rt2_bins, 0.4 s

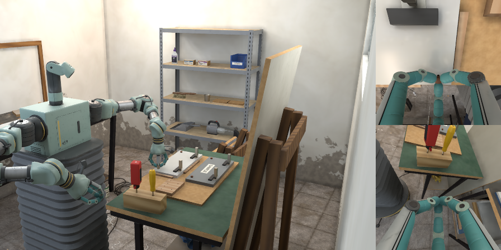R 456 -220 182, 22 71 -67, 92 -38 -9, 0, tips 0 -5 145, 5 7 148, -8 5 149. L 340 399 42, 0 0 -100, 54 -84 0, 9, tips 0 13 132, 11 -6 132, -11 -6 132. Base. Camera 1343 -1160 859, -44 85 -29, 88 47 1

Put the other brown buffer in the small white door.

0 128 128 128 128 128 128 255 128 128 128 128 128 128 128 128 128 127 129 126 128 128 128 255 128 128 128 128 128 128 128 128 128 128 128 128
